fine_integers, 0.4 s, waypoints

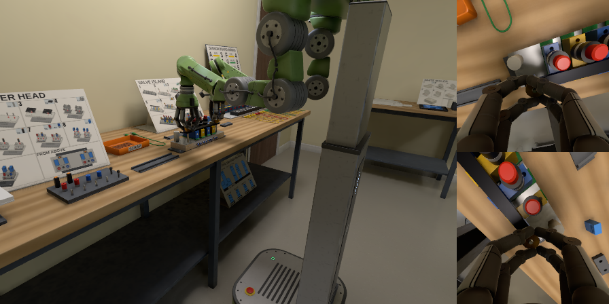R 518 -105 102, 1 0 -100, 82 -57 1, 0, tips 21 -4 143, 18 10 145, -18 12 146, -18 -1 141. L 515 117 99, 0 0 -100, -32 -95 0, 0, tips 21 -3 139, 18 -13 146, -18 4 138, -18 15 147. Base. Camera -239 965 397, 50 -80 -34, -84 -55 4
51775,-10527,10162,27799,14568,96,0,2079,-442,14330,1842,963,14543,-1842,1222,14636,-1842,-93,14133,51453,11711,9939,-30986,5101,72,0,2065,-307,13888,1842,-1284,14587,-1842,447,13827,-1842,1534,14698,0,0,0

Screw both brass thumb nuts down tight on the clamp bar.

51456,-10278,10112,27938,14486,16,3420,1857,-3027,14703,1842,2121,14685,-1842,2013,14698,-1842,-3289,14775,51545,11448,10158,-30971,5283,36,3782,1721,3528,14772,1842,-1975,14634,-1842,-3697,14774,-1842,1959,14642,17,-11,-9
